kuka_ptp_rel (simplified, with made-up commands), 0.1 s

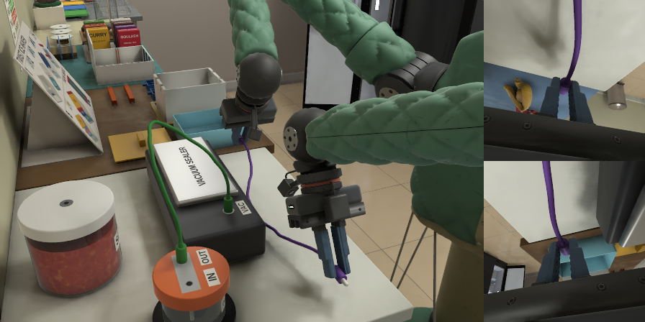R joints -22 126 26 139 -76 95 -13, 467 -399 84, -14 -51 -85, 96 -28 1, 15. L joints 121 19 -113 121 -77 97 -10, 583 21 53, 14 51 -85, -97 23 -3, 14. Torso joints 480. Camera 1015 383 539, -51 -72 -48, -82 58 -1

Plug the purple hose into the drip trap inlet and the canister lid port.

R: PTP_REL {A1 0.09, A2 -0.24, A3 1.26, A4 -2.94, A5 1.55, A6 -0.77, A7 -1.99}
R: GRIP(0.0)
L: PTP_REL {A1 0.13, A2 1.60, A3 1.48, A4 0.18, A5 0.29, A6 -1.46, A7 0.12}
L: GRIP(0.0)
